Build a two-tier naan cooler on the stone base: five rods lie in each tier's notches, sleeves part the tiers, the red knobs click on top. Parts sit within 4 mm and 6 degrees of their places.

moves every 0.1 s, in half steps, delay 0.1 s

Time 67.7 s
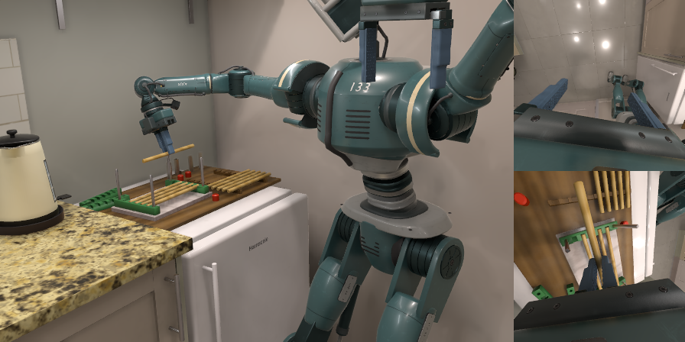C516 R423598656529594480577465446011e480550680 L545526436500600500444500583110e607493474

R444506457
R469540476497498497500
R489570493493500490500
R501584502491500486500
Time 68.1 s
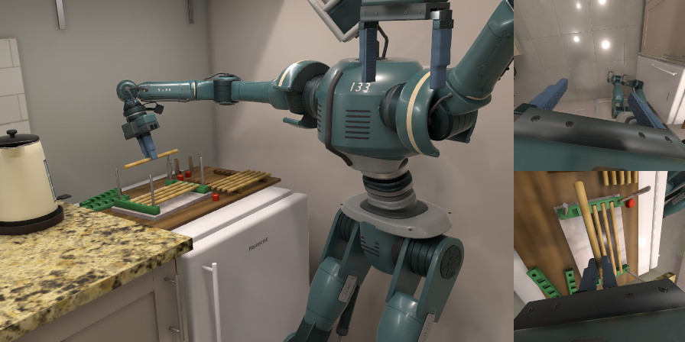C516 R415608650533592478575460448011e472554672 L545526436500600500444500583110e607493474

R501580502491500486500
R500562500493500492500
R500540500496500495500
R500518500
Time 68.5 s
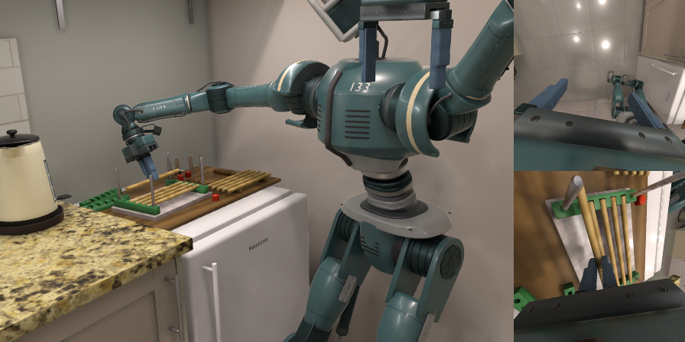C516 R415619650539589474573454450011e468559668 L545526436500600500444500583110e607493474

hold
hold
hold
hold
R495504491e494494494
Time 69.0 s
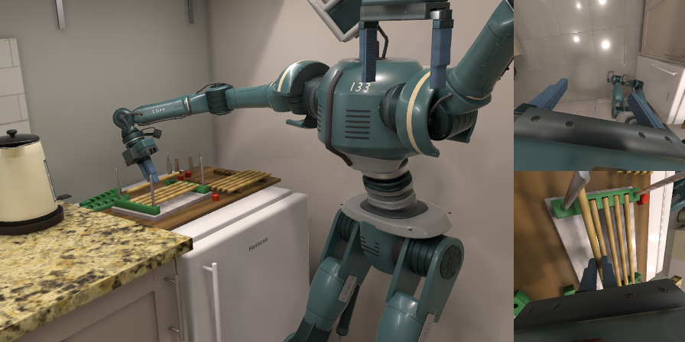C516 R415619650539589474573454450011e468559667 L545526436500600500444500583110e607493474

R491508484
R488514483
R492520488
R496522495
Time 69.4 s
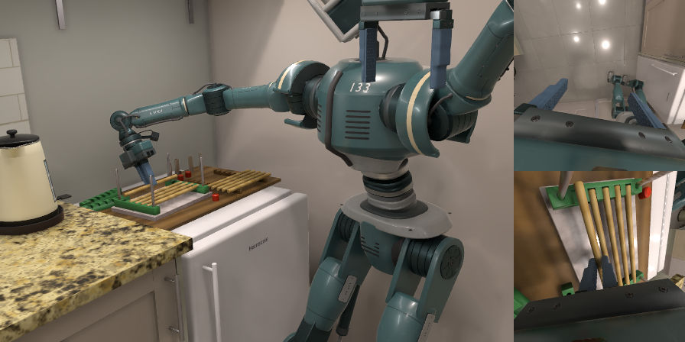C516 R413622647539589474573453450011e465560664 L545526436500600500444500583110e607493474

R497520499
R500514500
R500508500500500500510
R500502500500500500504
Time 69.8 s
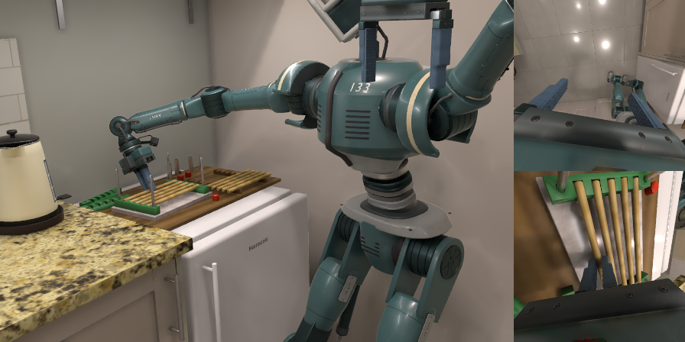C516 R413625647539588474573453450017e465561664 L545526436500600500444500583110e607493474

hold
R500500500
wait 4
R495486504
R492466507501500502500
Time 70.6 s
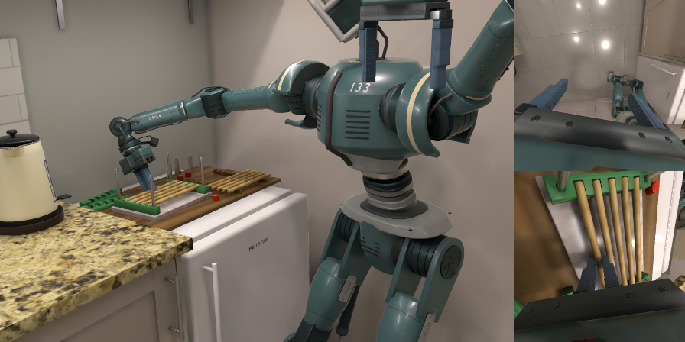C516 R413625647539588474573453450015e465561663 L545526436500600500444500583110e607493474

R494438508502498508500
R501418516507496510516
R505416536514492517500
R508426558517486520500
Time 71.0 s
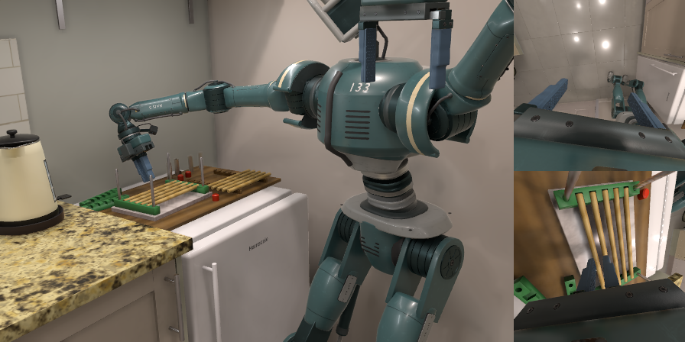C516 R412612650534591478576460450021e469555669 L545526436500600500444500583110e607493474

R513442580519482519500
R515458592520480517500
R516474602519478515500
R515484606518476511500
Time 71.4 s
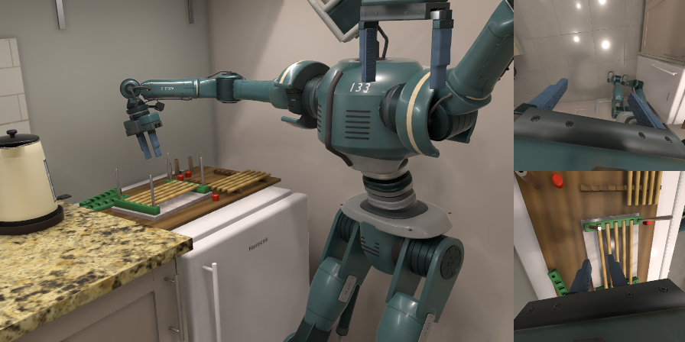C516 R415600667523597496587478456031e478551678 L545526436500600500444500583110e607493474

R516494608518476509500
R516502608515476508500
R516510608513476508500
R515516606511476509500
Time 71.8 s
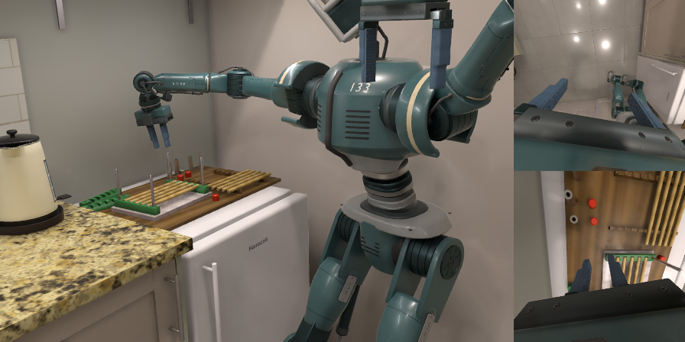C516 R419600693515598512596489473031e486549683 L545526436500600500444500583110e607493474

R514524603509476510500
R513534599509478510500
R511542585507482510500
R507546567505484509500
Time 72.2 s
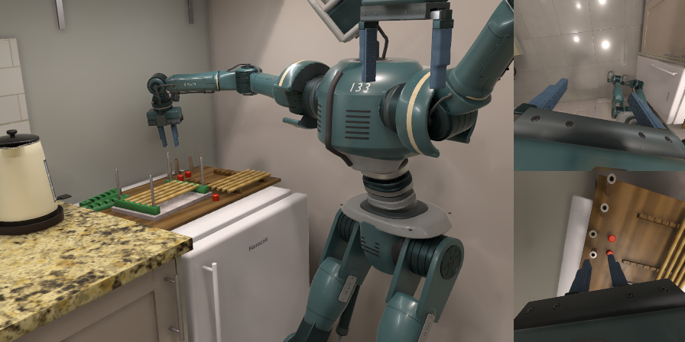C516 R422606714505598520599497488031e492547687 L545526436500600500444500583110e607493474

R505542541504490505500
R502532520501496504500
R499516504501498502500
R500506500
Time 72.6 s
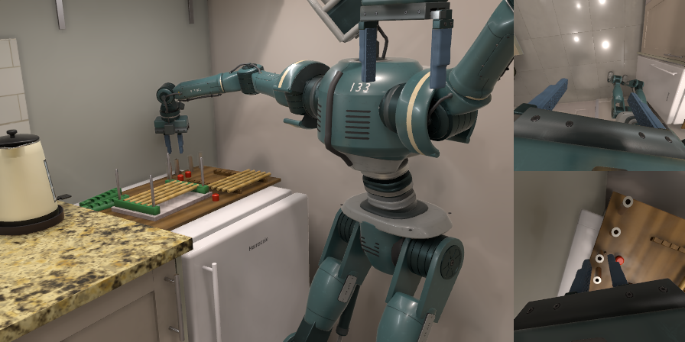C516 R422613720502598521600500493031e493547687 L545526436500600500444500583110e607493474

hold
R500500500
R500502500
R500512500
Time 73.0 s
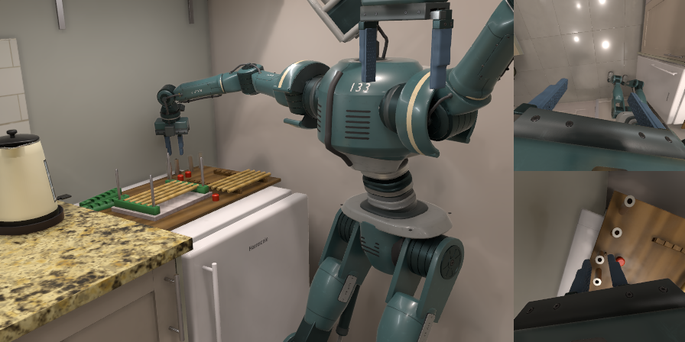C516 R422613719502598521600500493031e493547687 L545526436500600500444500583110e607493474

R500524500
R500532500
R500534500
R500532500
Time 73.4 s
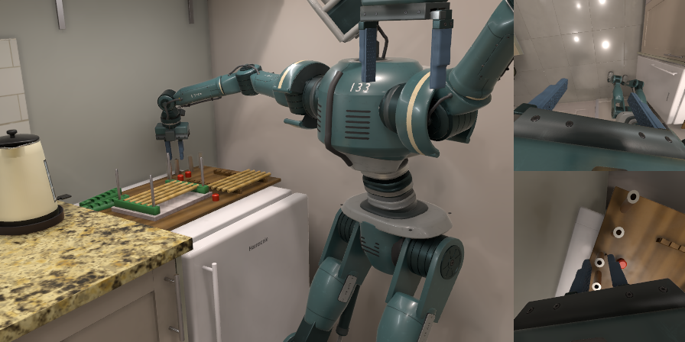C516 R422620720502598521600500493031e491548687 L545526436500600500444500583110e607493474

R500526500
R500516500
hold
hold
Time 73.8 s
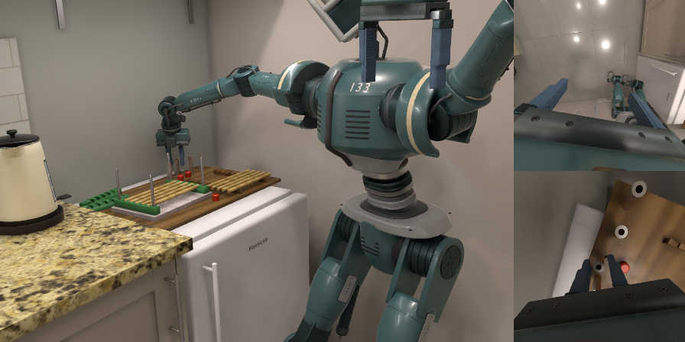C516 R423623720502598521600500493031e490548686 L545526436500600500444500583110e607493474

R500500500500500500481
hold
hold
hold
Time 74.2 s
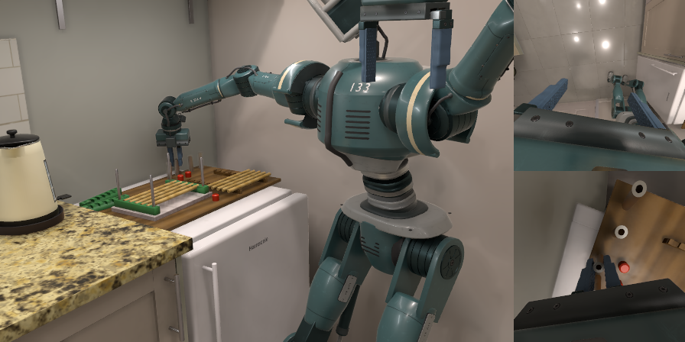C516 R423623720502598521600500493016e490548686 L545526436500600500444500583110e607493474

hold
hold
R500482500500500500494
R500462500
R500438500e520498508
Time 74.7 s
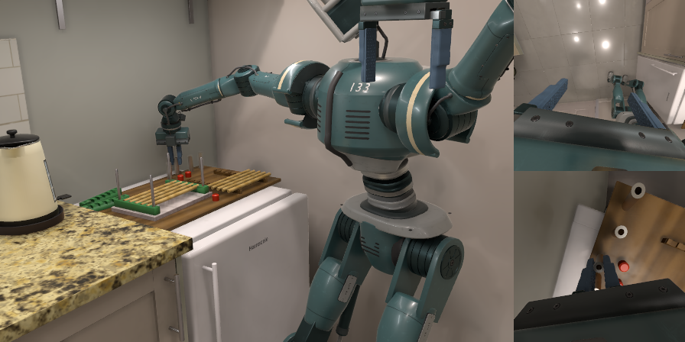C516 R422619720502598521600500493016e491548687 L545526436500600500444500583110e607493474

R498422494
R491426471
R483440447
R475452424
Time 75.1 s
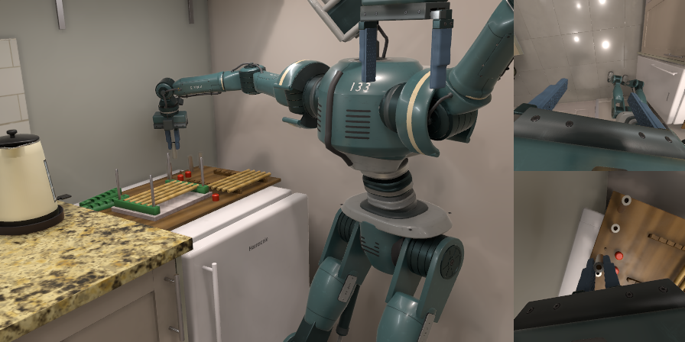C516 R421605714501598521600500493016e493547687 L545526436500600500444500583110e607493474

R471460411
R469468403
R468472401
R469474403
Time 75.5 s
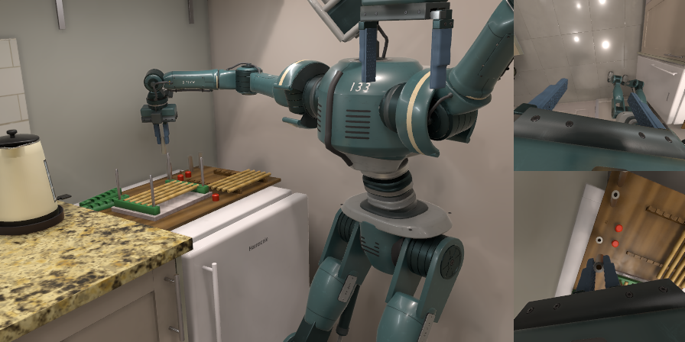C516 R413596691502598522600500493016e488548685 L545526436500600500444500583110e607493474

R469474403
R468476401
R468478399
R468480401
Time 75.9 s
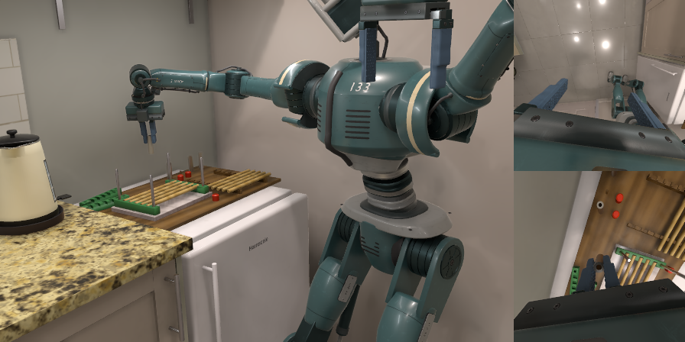C516 R407592673502598521600500493016e478550678 L545526436500600500444500583110e607493474

R468482401
R468482401
R468484401e449502445
R468488399e449498439
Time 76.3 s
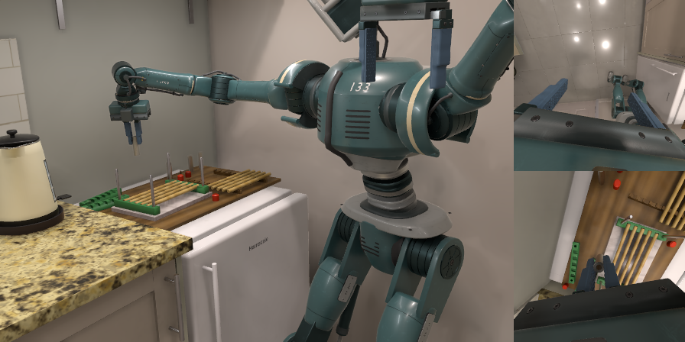C516 R400588652502598521600500493016e467552667 L545526436500600500444500583110e607493474

R468490401e452496436
R469496405e458500434
R473502416
R484512444
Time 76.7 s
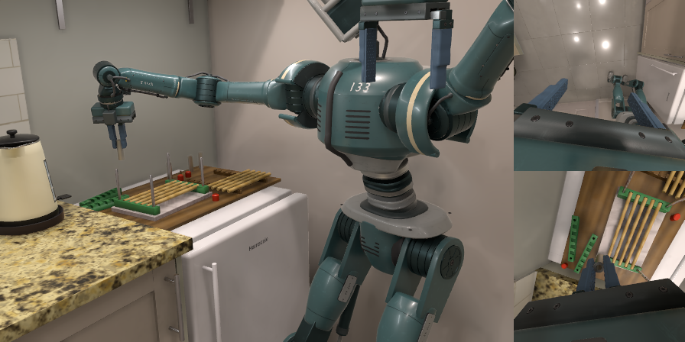C516 R393588630502598521600500493016e458552653 L545526436500600500444500583110e607493474

R491518473
R498514492
hold
hold
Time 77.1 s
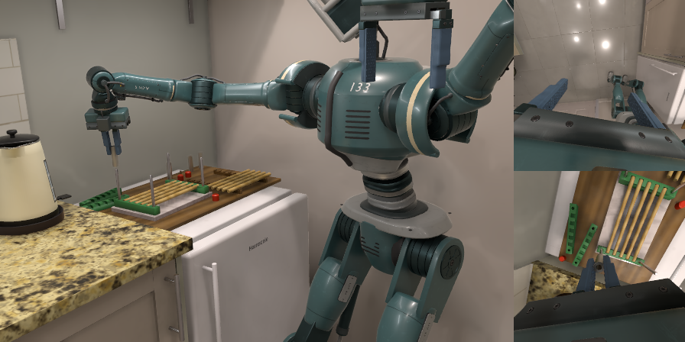C516 R393590628502598521600500493016e456553651 L545526436500600500444500583110e607493474

hold
R501508502
R501516502
R500518500
R500518500
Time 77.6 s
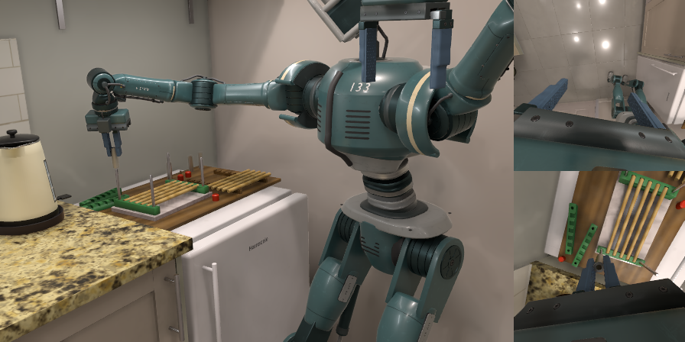C516 R393592629502598521600500493016e457554651 L545526436500600500444500583110e607493474

R500522500
R500532500
R500546500
R500560500
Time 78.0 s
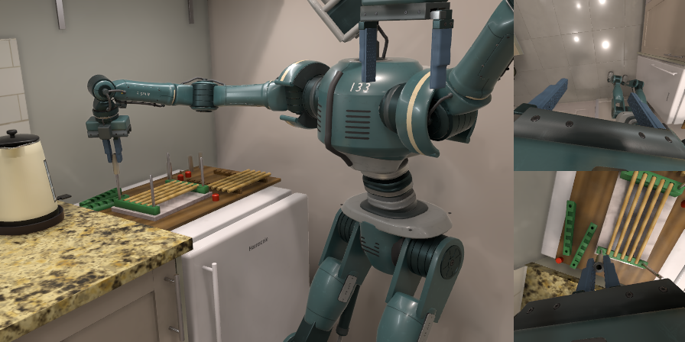C516 R393598629502598521600500493016e457556652 L545526436500600500444500583110e607493474

R498568501
R498566501
R500550500
R500532500
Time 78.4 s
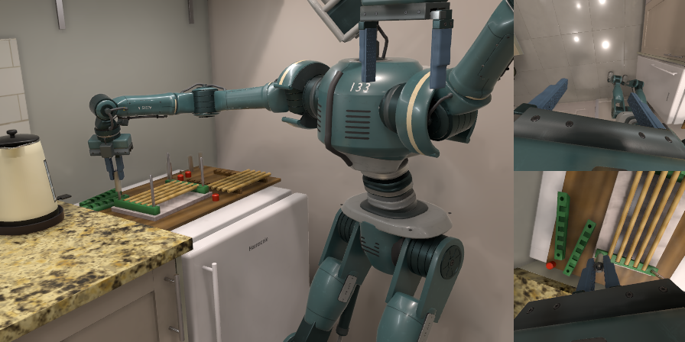C516 R393611629502598521600500493016e458560653 L545526436500600500444500583110e607493474

R500518500
R500510500500500500512
hold
hold
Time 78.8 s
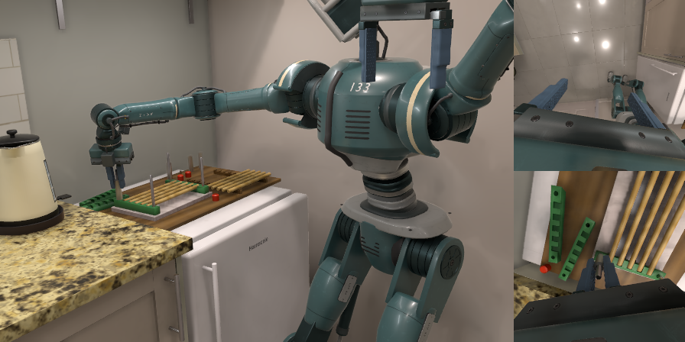C516 R393615629501598521600500493026e458561652 L545526436500600500444500583110e607493474

hold
hold
hold
R500482500
R500462500
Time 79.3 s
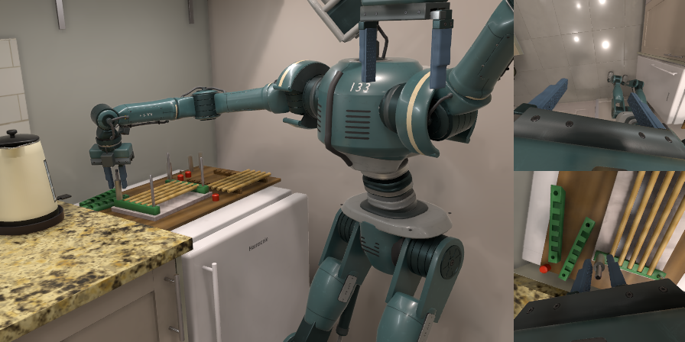C516 R393613629501598521600500493028e458561653 L545526436500600500444500583110e607493474

R500434500
R501420504500500500503
R506430517
R512456538498500501500
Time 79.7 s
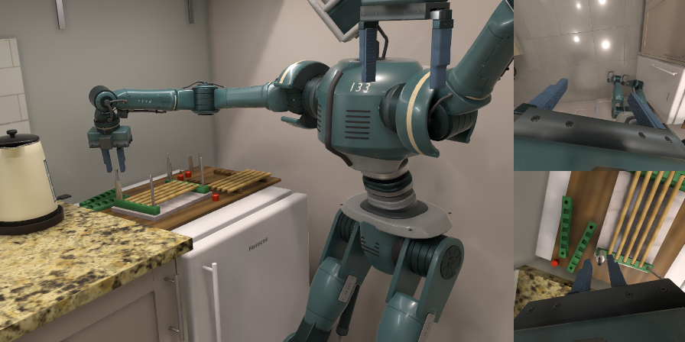C516 R393599630501598521600500493028e458556653 L545526436500600500444500583110e607493474

R520482567494500500500
R527498590492500501500
R532508599492500501500
R532510599494500500500
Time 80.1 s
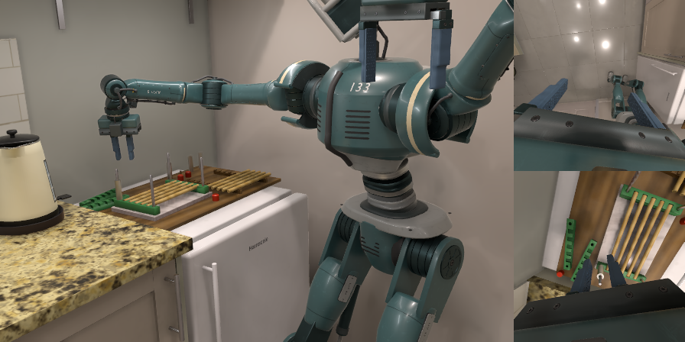C516 R399598647501599516600501493031e466554667 L545526436500600500444500583110e607493474

R531514602494500500500
R531516602492500501500
R531518602492500501500
R530520600492500501500
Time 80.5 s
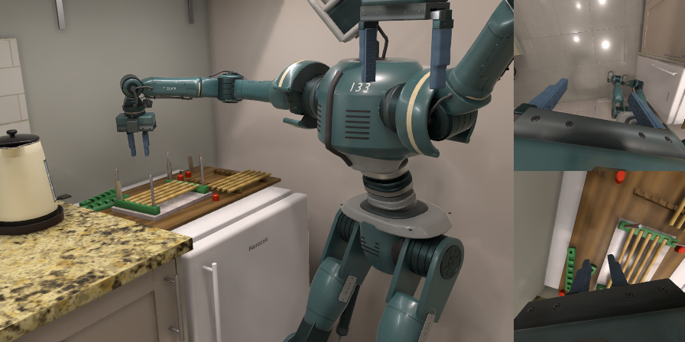C516 R406601671500599510600501493031e478551678 L545526436500600500444500583110e607493474

R530522600494500500500
R530524600494500500500
R530526600492502501500
R529528598492502501500
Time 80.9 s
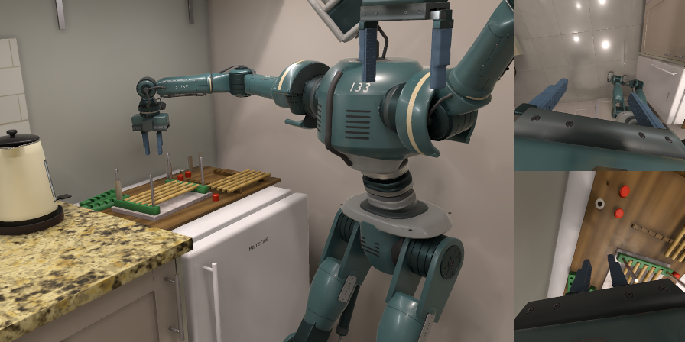C516 R413606692500600504600500492031e486548684 L545526436500600500444500583110e607493474

R529530591494500500500
R525532578496500501500
R518528555496500501500
R508522531
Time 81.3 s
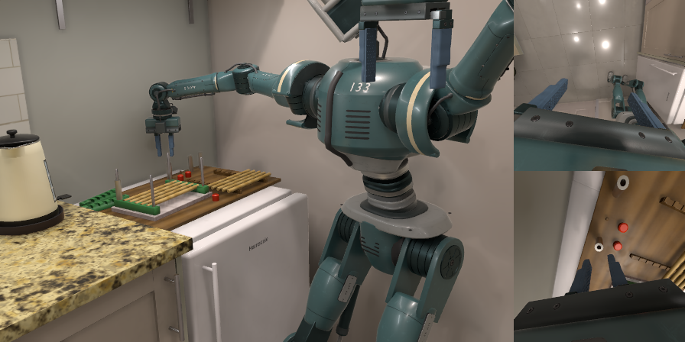C516 R417612706500600501600501492031e489547685 L545526436500600500444500583110e607493474

R502514512
hold
R500500500
hold
R500502500
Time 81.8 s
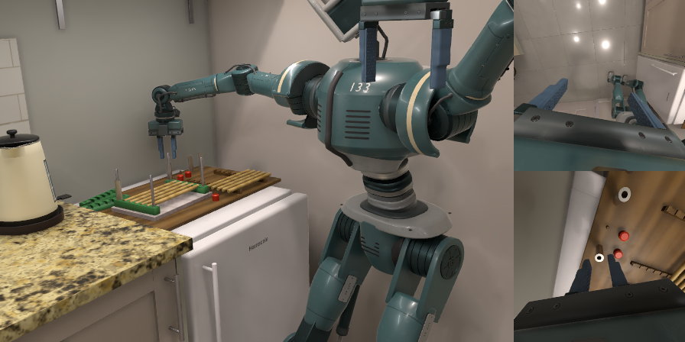C516 R417614708500600501600500493031e488547685 L545526436500600500444500583110e607493474

R500512500
R499524498
R499534498
R500536500
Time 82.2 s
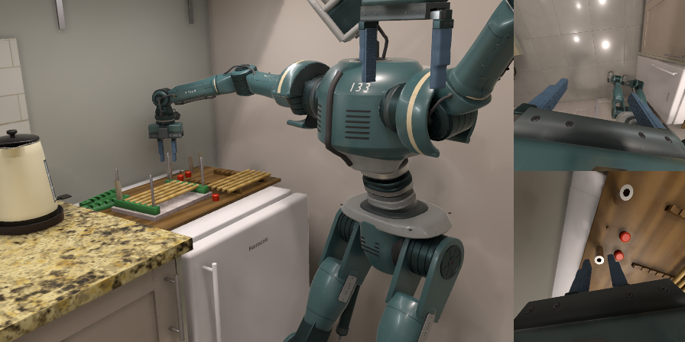C516 R417619708500600501600500493031e487548684 L545526436500600500444500583110e607493474

R501532502
R500526500
R500514500
R500504500
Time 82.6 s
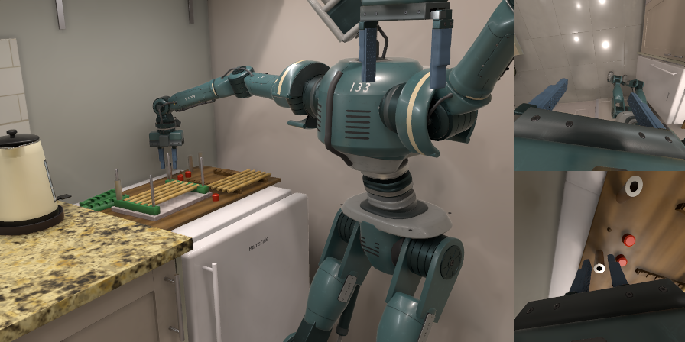C516 R417624708500600501600500493031e486549684 L545526436500600500444500583110e607493474

hold
R500500500500500500481
hold
hold
hold
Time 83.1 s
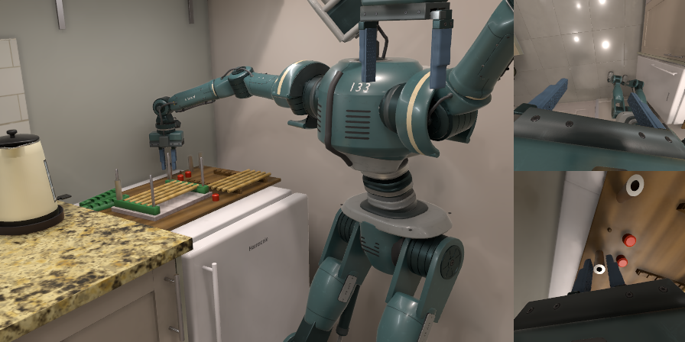C516 R417624708500600501600501493017e486549684 L545526436500600500444500583110e607493474

hold
hold
R500500500500500500493
hold
R500500500500500500504
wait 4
R500484500
R502466499
R503442495
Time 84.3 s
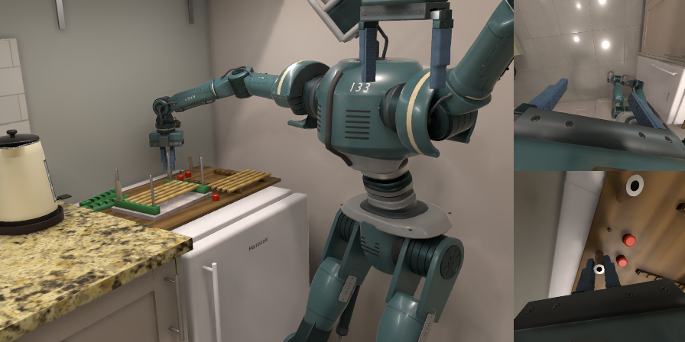C516 R417621708500600501600500493016e487548684 L545526436500600500444500583110e607493474

R501424485e519492513
R505418465e526492515
R511424442
R515430428
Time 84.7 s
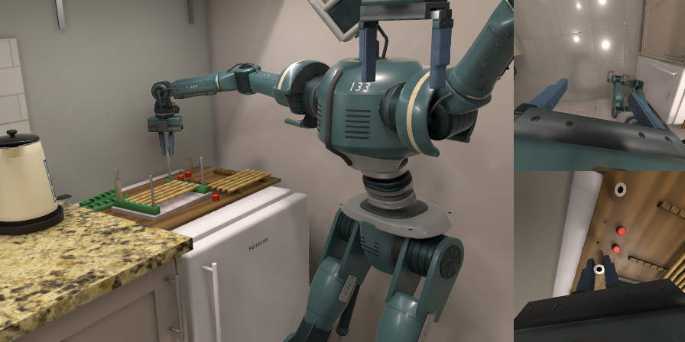C516 R418606702499600501600501492016e493545687 L545526436500600500444500583110e607493474

R514434420
R513440416
R513446416
R514458420
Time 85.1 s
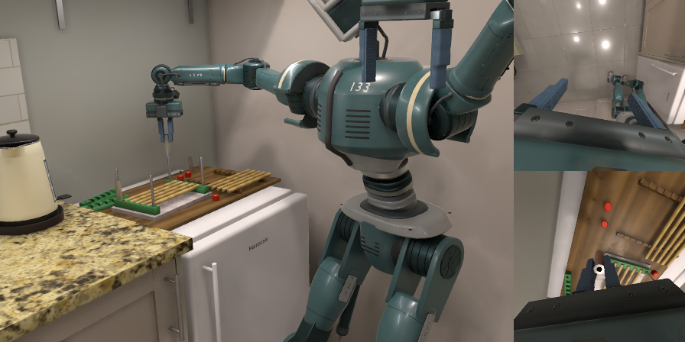C516 R421593685499600501600501492016e496543689 L545526436500600500444500583110e607493474

R513474429
R508496453
R503514478
R502514493
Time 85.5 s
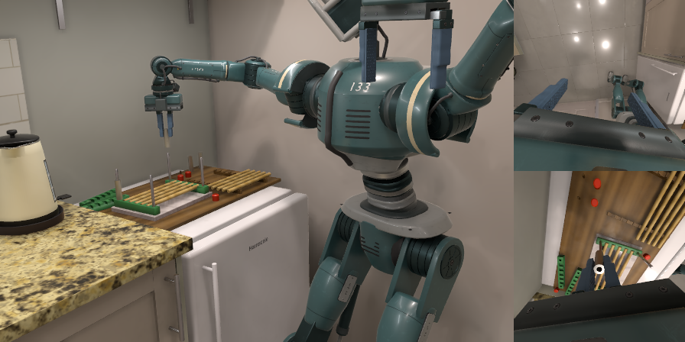C516 R423589673499600501600501492016e496543688 L545526436500600500444500583110e607493474

hold
R500500500
hold
R498502501
R498508501
